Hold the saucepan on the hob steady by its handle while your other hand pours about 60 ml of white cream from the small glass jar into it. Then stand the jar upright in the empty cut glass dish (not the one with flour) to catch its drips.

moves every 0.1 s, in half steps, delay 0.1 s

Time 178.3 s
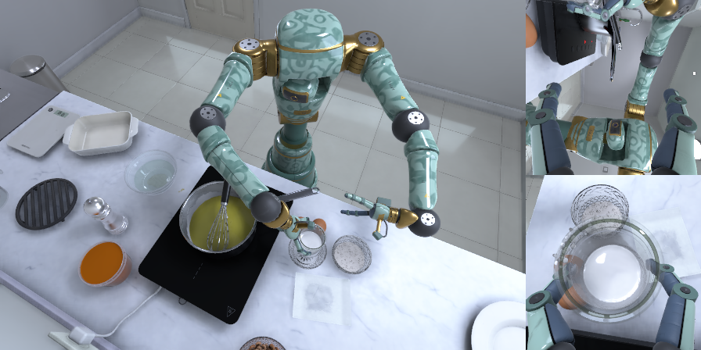C559 R530670305566574483475500403057t500463596i500531597e466627365 L551656323406512531486401497083t500550596i500451597e595637373

hold
hold
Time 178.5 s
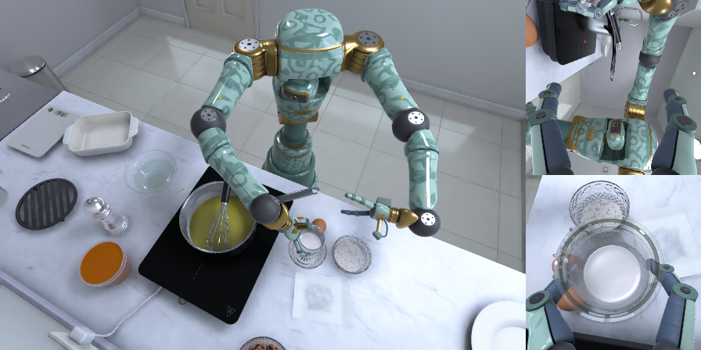C559 R530672305566573483475500403057t500463596i500531597e466628365 L551656324406512531486401497083t500550596i500451597e595637373

hold
hold
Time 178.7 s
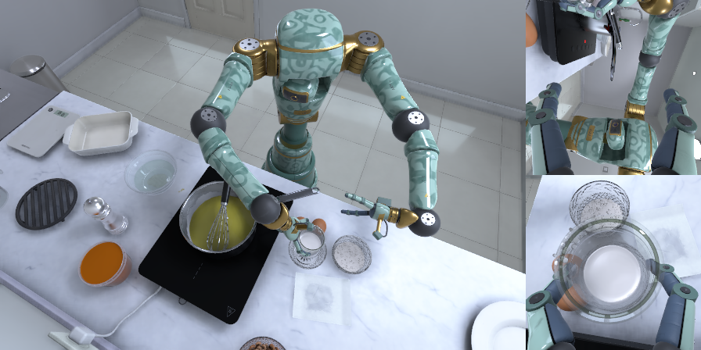C559 R530672305566573483475500403057t500463596i500531597e466628365 L551656324406512531486401497083t500550596i500451597e595637373

R497496503
hold
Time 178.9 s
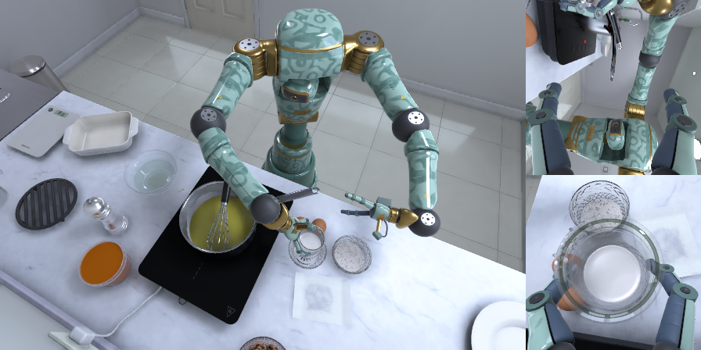C559 R530672305566573483475500403057t500463596i500531597e466628365 L551656324406512531486401497083t500550596i500451597e595637373

hold
L499498507
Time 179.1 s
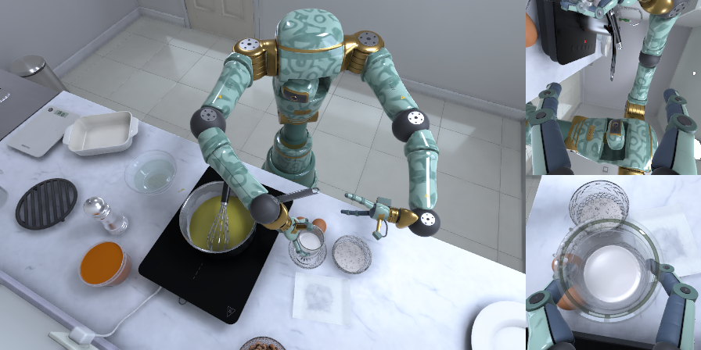C559 R530671305566573483475500403057t500463596i500531597e466628365 L551656324406512531486401497083t500550596i500451597e595637373

hold
R499498504
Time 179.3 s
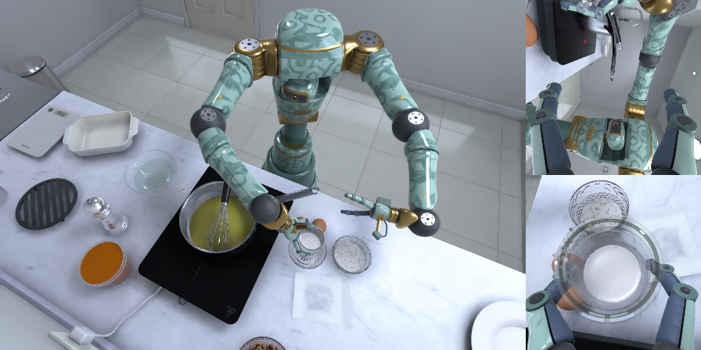C559 R529671305566573483475500403057t500463596i500531597e466628365 L551656324406512531486401497083t500550596i500451597e595637373

R499504504
R500512503
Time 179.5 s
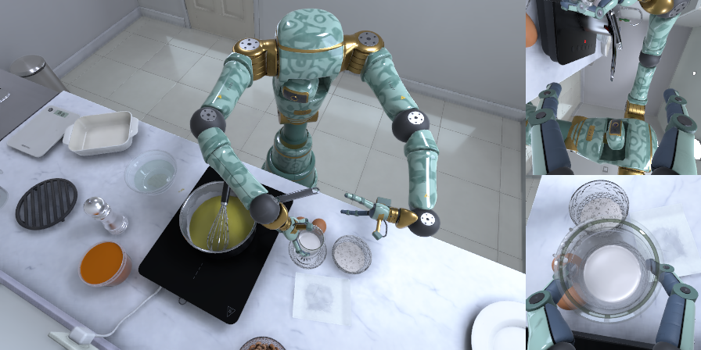C559 R529672305566573483475500403057t500463596i500531597e466628365 L551656324406512531486401497083t500550596i500451597e595637373

R501526504
R501536504
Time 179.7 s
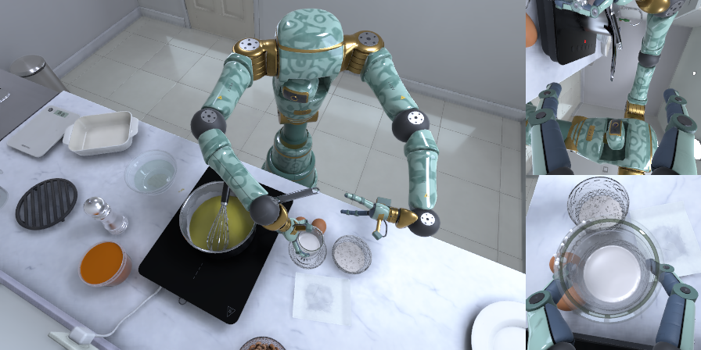C559 R529674305566573483475500403057t500463596i500531597e466629365 L551656324406512531486401497083t500550596i500451597e595637373

R500542503e515526496
R500542503e518524496
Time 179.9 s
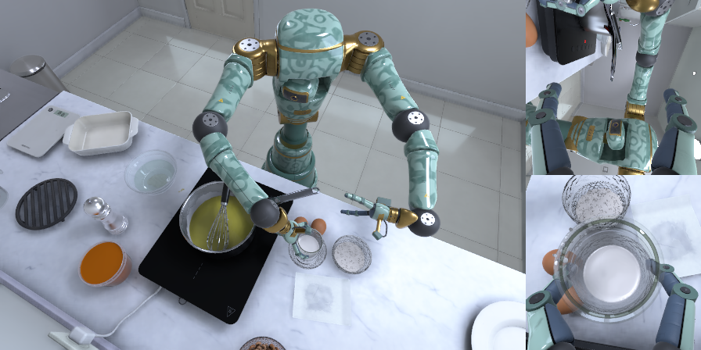C559 R530678305566573483475500403057t500463596i500531597e466632365 L551656324406512531486401497083t500550596i500451597e595637373

R501532504 L499496507
R501520504
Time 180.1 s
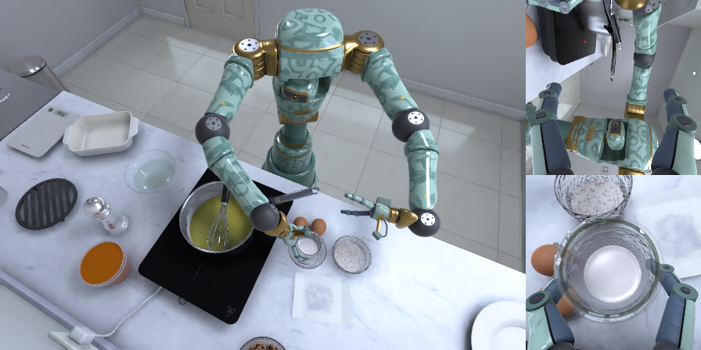C559 R530683305566573483475500403057t500463596i500531597e467634364 L551656323406512531486401497083t500550596i500451597e595637373

R500514503
R500508503
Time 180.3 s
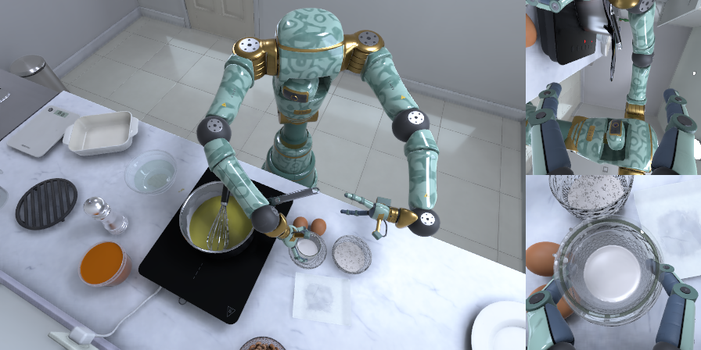C559 R530685305566573483475500403057t500463596i500531597e468635364 L551656324406512531486401497083t500550596i500451597e595637373

R499504504
hold
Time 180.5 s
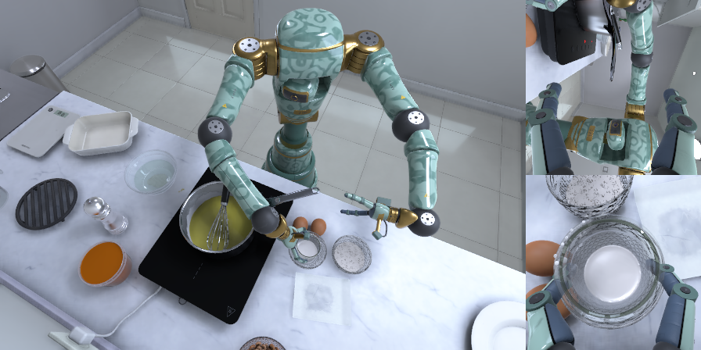C559 R530687305566573483475500403057t500463596i500531597e469636364 L551656324406512531486401497083t500550596i500451597e595637373

hold
hold
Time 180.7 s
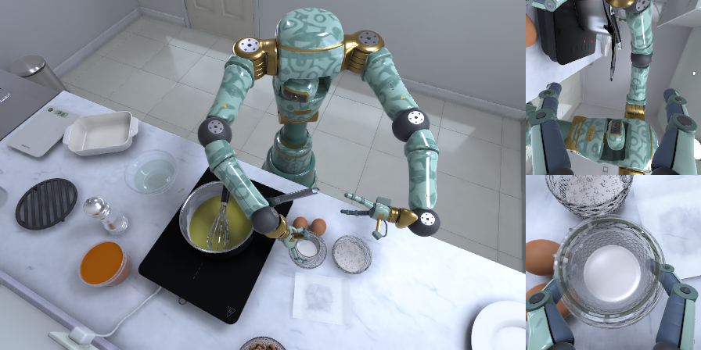C559 R530687305566573483475500403057t500463596i500531597e468636364 L551656324406512531486401497083t500550596i500451597e595637373

hold
hold
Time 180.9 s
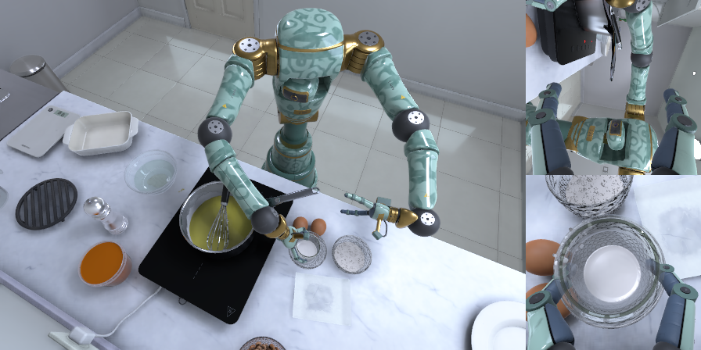C559 R530687305566573483475500403057t500463596i500531597e468636364 L551656324406512531486401497083t500550596i500451597e595637373

hold
hold
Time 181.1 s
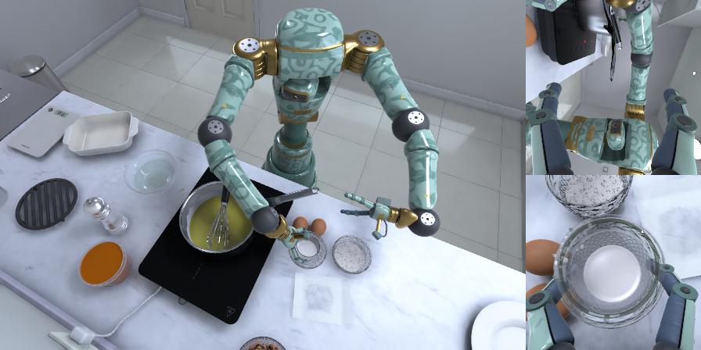C559 R530687305566573483475500403057t500463596i500531597e468636364 L551656324406512531486401497083t500550596i500451597e595637373

hold
hold
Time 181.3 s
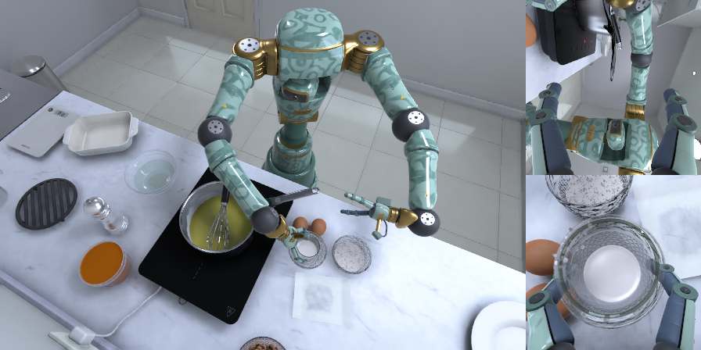C559 R530687305566573483475500403057t500463596i500531597e468636364 L551656324406512531486401497083t500550596i500451597e595637373

R501498504t500515500i500479497
Rt500501500i500498500
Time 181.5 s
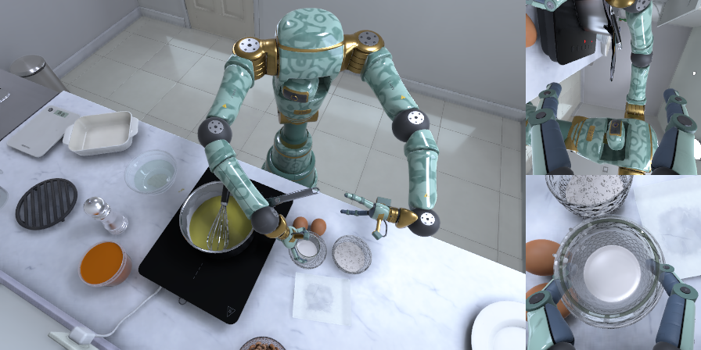C559 R530687305566573483475500403057t500463596i500531597e468636364 L551656324406512531486401497083t500550596i500451597e595637373

Rt500498500i500502500
Rt500496500i500503500
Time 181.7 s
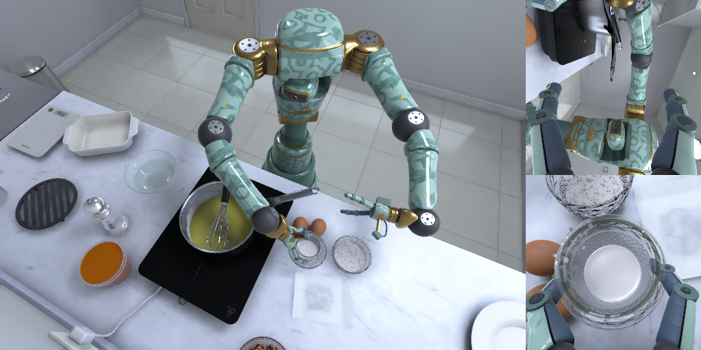C559 R530687305566573483475500403060t500462596i500533597e469636364 L551656324406512531486401497083t500550596i500451597e595637373

Rt500492500i500509500
Rt500494500i500509500
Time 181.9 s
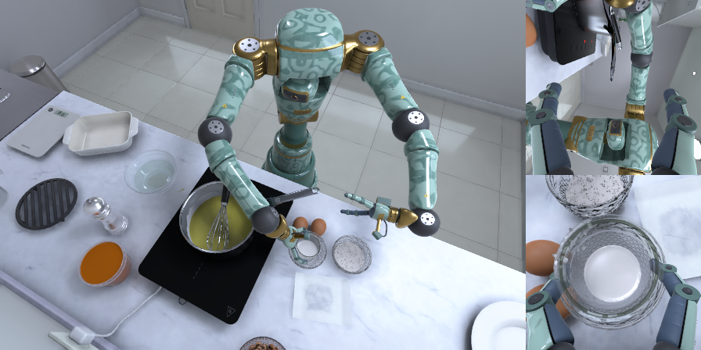C559 R530687305566573483475500403064t500460596i500535597e469636364 L551656324406512531486401497083t500550596i500451597e595637373

Rt500499500i500506500
hold
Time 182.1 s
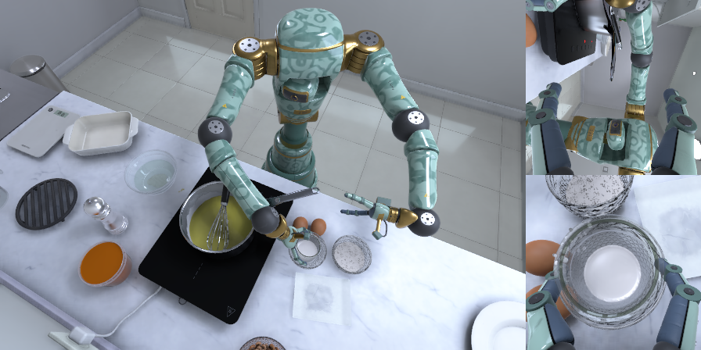C559 R530687305566573483475500403075t500455596i500541597e469636364 L551656324406512531486401497083t500550596i500451597e595637373

R499494504t500501500i500502500
R496486504t500499500
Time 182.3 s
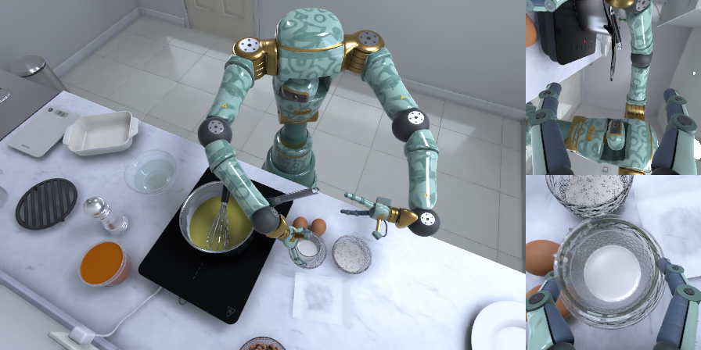C559 R530687305566573483475500403075t500457596i500542597e469636364 L551656324406512531486401497083t500550596i500451597e595637373

R493472504t500494500i500507500
R489452506
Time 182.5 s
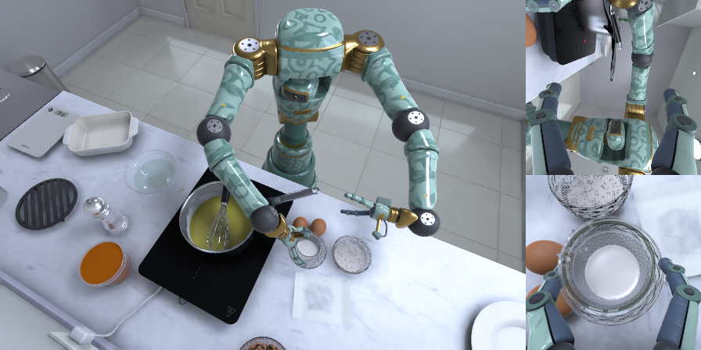C559 R529685305566573483475500403077t500456596i500544597e468636365 L551656324406512531486401497083t500550596i500451597e595637373

R485432507t500496500
R482418510
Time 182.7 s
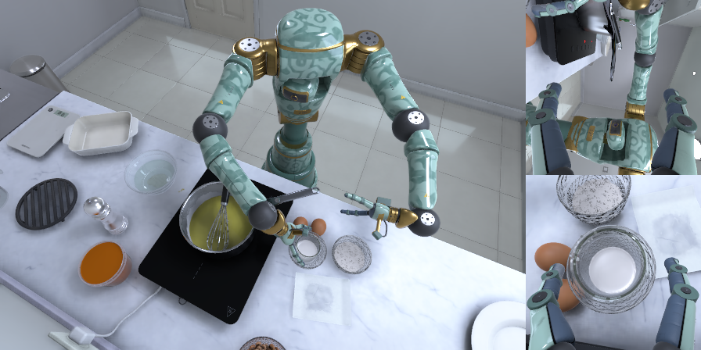C559 R528679306566573483475500403083t500451596i500549597e466633365 L551656324406512531486401497083t500550596i500451597e595637373

R480414509e480452509
R485422507
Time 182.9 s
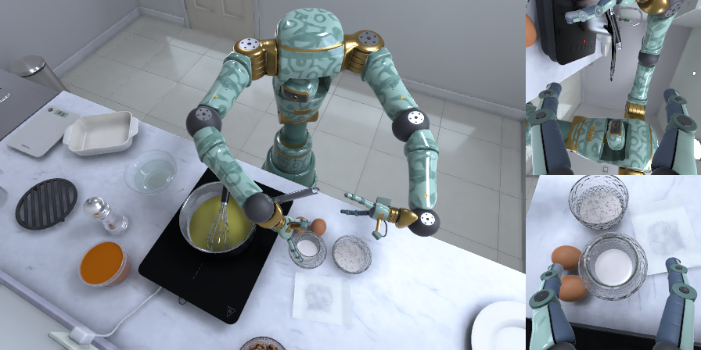C559 R526670306566573483475500403083t500450596i500550597e463629366 L551656324406512531486401497083t500550596i500451597e595637373

R489440506
R492460506
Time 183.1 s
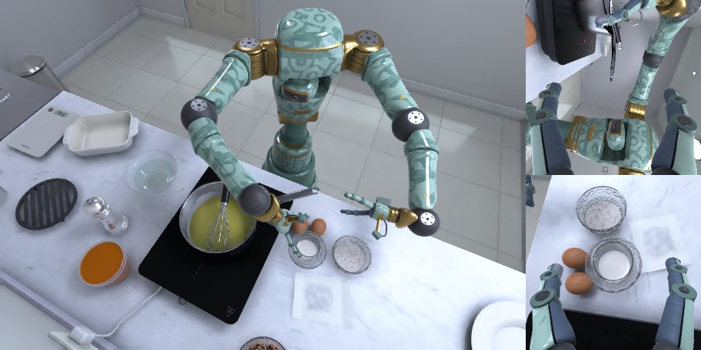C559 R524662307566573483475500403083t500450596i500550597e461623367 L551656324406512531486401497083t500550596i500451597e595637373

R496478504
R499490504
